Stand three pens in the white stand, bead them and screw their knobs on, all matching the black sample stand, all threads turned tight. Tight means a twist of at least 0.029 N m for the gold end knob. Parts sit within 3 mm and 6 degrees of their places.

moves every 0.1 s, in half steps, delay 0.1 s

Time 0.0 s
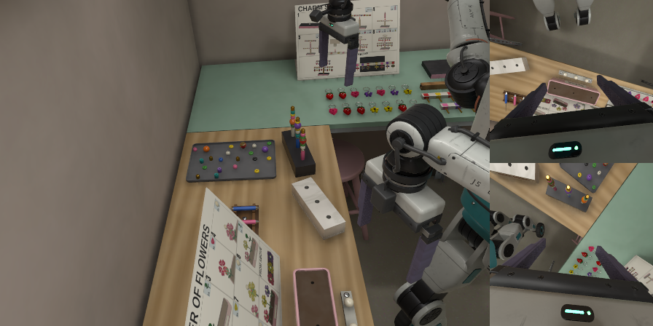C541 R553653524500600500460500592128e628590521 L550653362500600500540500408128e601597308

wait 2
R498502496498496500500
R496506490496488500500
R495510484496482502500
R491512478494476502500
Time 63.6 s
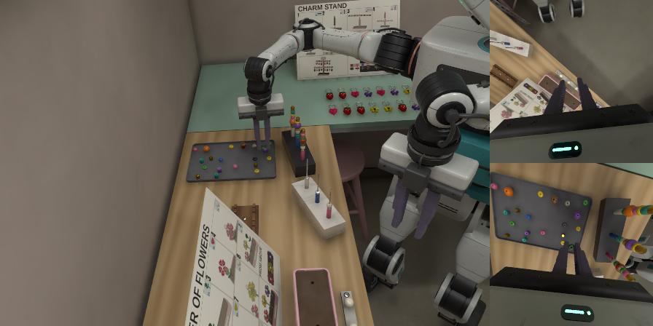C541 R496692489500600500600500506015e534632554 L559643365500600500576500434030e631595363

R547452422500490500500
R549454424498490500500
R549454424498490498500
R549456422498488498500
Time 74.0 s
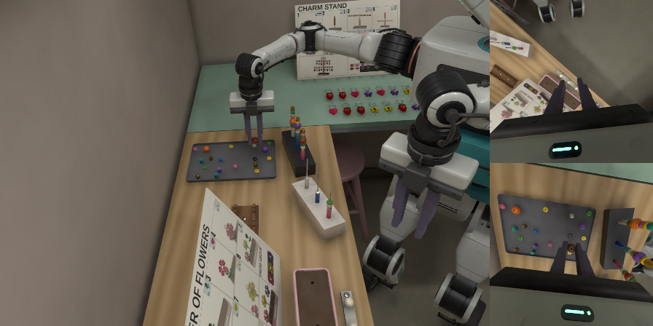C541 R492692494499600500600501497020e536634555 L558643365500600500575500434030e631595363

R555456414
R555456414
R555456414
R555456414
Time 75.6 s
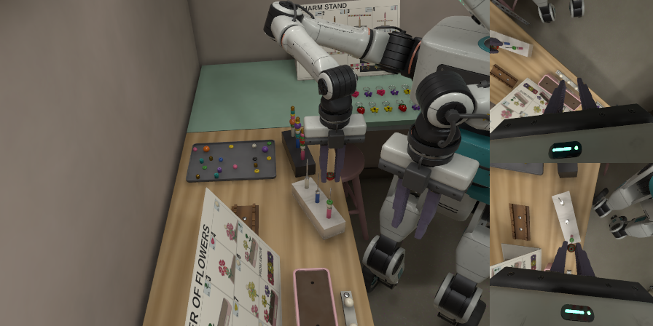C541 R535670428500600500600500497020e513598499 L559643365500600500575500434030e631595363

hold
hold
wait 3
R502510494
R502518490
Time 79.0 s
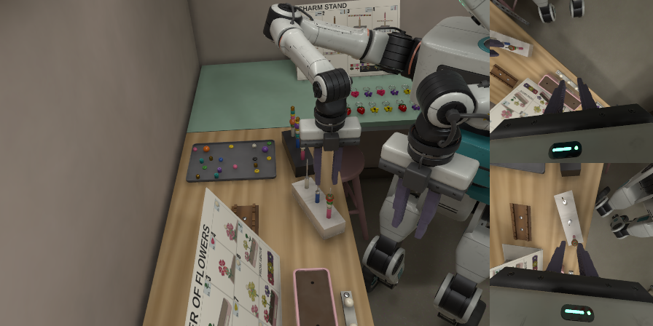C541 R531672429500600500600500496029e513601502 L559643365500600500576500434030e631595363

R420524561500504500500
R422530559502504500500
R422532557502504500500
R424532557500504502500
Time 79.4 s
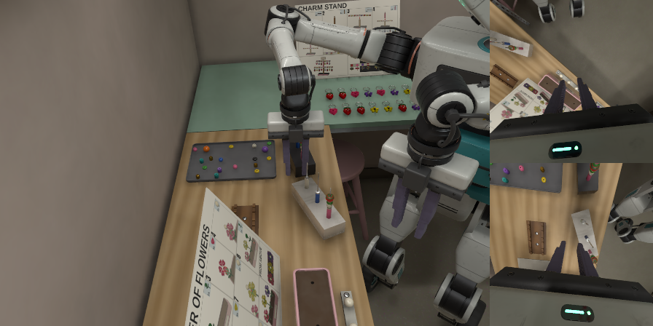C541 R511677444501600500600499493029e514610521 L559643365500600500575500434030e631595363

R424534559500504502500
R422534559502504502500
R422532557502506502500
R422532557
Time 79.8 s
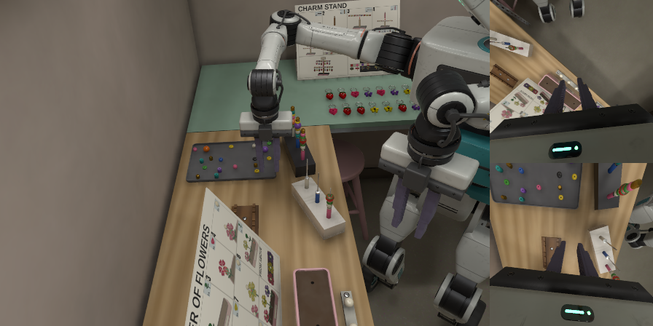C541 R494684457500600500599500489029e516616530 L559643365500600500576500434030e631595363

R422532557500504500500
R424532557500504500500e507506514
R424534557500504502500
R422532557500504502500
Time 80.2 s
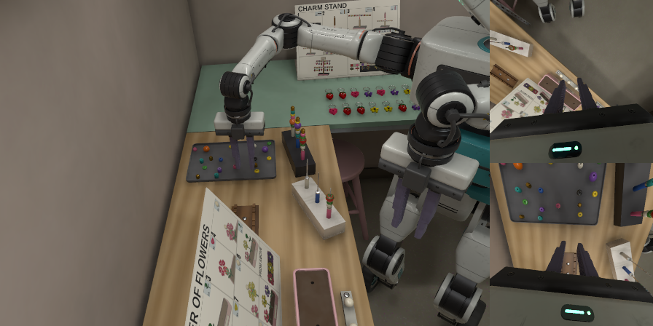C541 R477691470501600500599499486029e518619533 L558643365500600500575500434030e631595363

R422534559502504502500
R422532557502504502500
R424532557500504502500
R424532555500506502500
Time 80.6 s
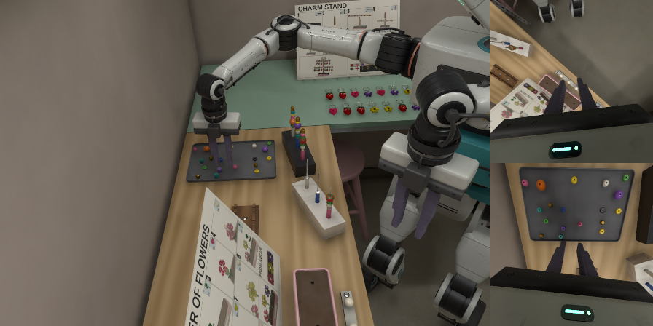C541 R462698481501600500599499484029e517620531 L558643365500600500575500434030e631595363

R428530551
R442524540500502502500
R461516527500502502500
R479508513
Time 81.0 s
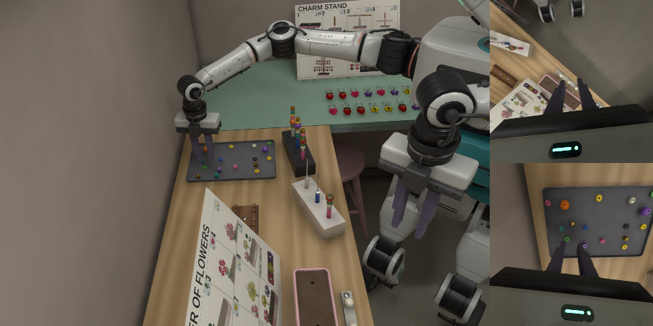C541 R446705493501600500598499480029e513622522 L558643365500600500576500434030e631595363

hold
hold
hold
hold
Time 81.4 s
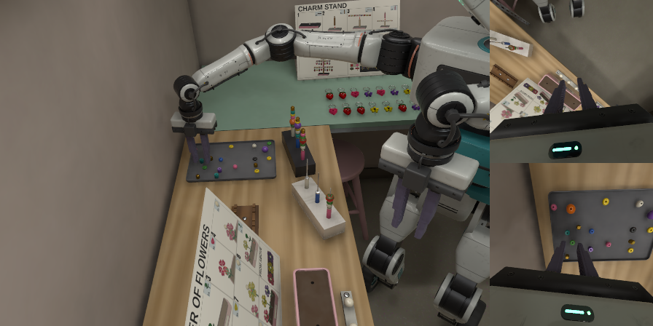C541 R445705494500600500598500480029e513622522 L559643365500600500576500434030e631595363

R500500500500500500497
hold
R502508500
R504526500e500500496
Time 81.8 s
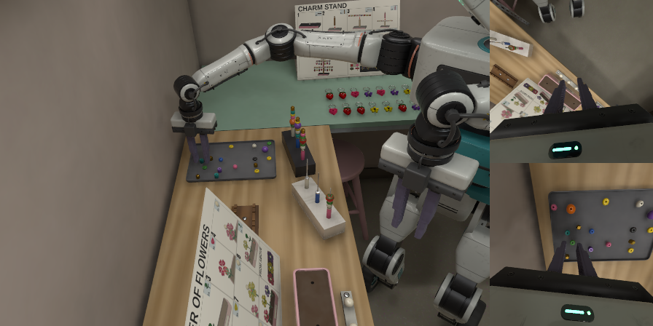C541 R445706494500600500598500480026e513622522 L559643365500600500576500434030e631595363

R504536500
R502532500
R502522500
R500510500
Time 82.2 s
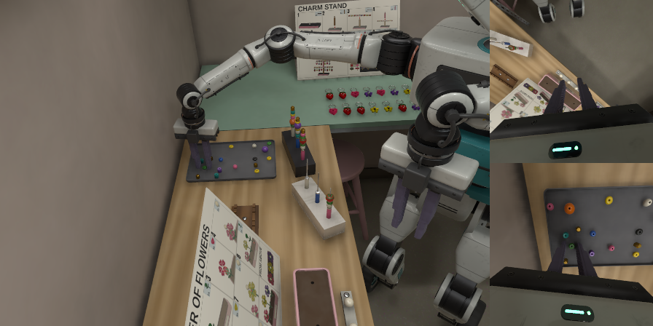C541 R446712494500600500598500480026e512623521 L558643365500600500576500434030e631596363

hold
hold
hold
hold
R500500500500500500474
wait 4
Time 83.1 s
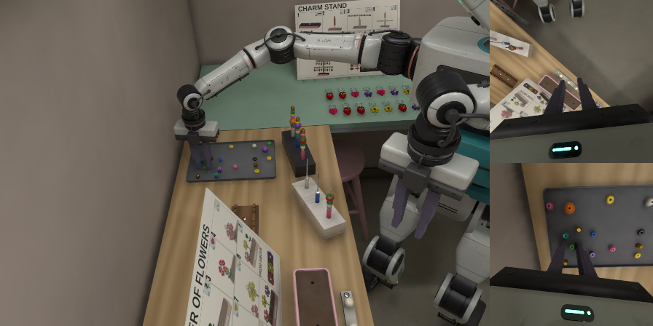C541 R445713494500600500598500480019e512624520 L559643365500600500575500434030e631595363

hold
R500488500
R502470498
R517454487
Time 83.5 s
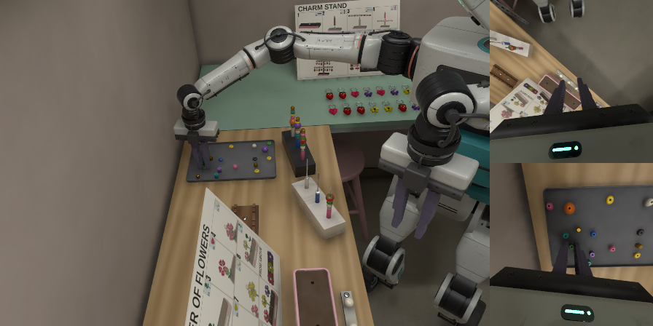C541 R445711494500600500598500480015e513623521 L558643365500600500576500434030e631596363

R541446470
R560446456
R572456447
R578466443
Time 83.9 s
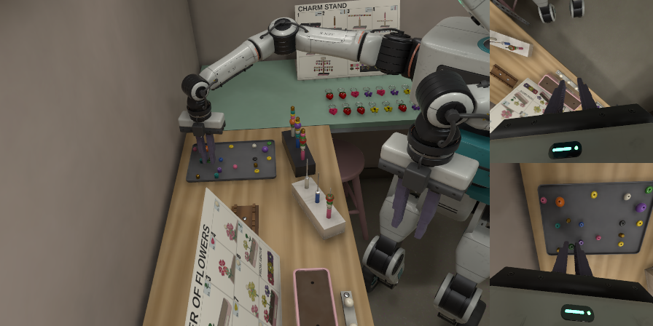C541 R453701488499600500598501480015e516620529 L559643365500600500576500434030e631596363

R580470441
R580468439
R580468441
R580468441
